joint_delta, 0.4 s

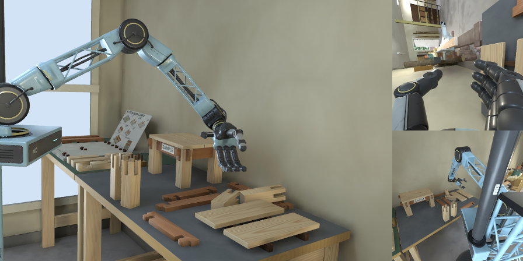R joints -28 54 -11 83 -63 69 -48, 862 37 279, 28 -86 -42, -13 40 -91, 69, tips 0 -47 176, 30 45 178, 0 45 178, -30 46 178. Torso joints 638. Base. Camera 638 -1277 565, 5 99 -15, 100 -4 5

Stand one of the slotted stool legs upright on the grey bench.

R493555503365614598630501t500500500i500501500m500501500r500500500 B500500500
